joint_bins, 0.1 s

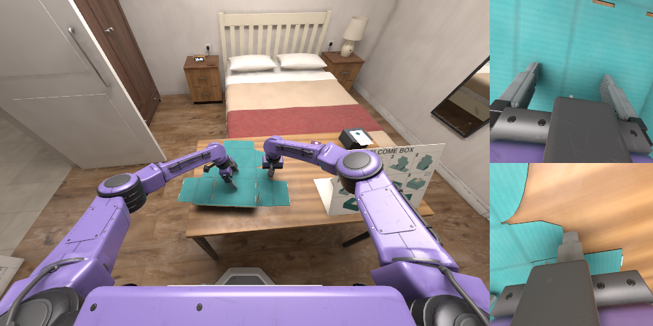R joints 85 12 57 54 -55 -73 63, 602 -137 14, 0 -6 -100, -4 -100 6, 0. L joints 68 22 89 64 -68 -71 -34, 571 50 19, -1 -34 -94, -100 4 0, 93. Torso joints 785. Base. Head 0 52. Camera 123 -1 715, 62 0 -79, 0 -100 0

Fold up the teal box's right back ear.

131 129 128 131 130 126 130 0 128 128 128 128 128 128 128 255 128 128 128 128 128 128
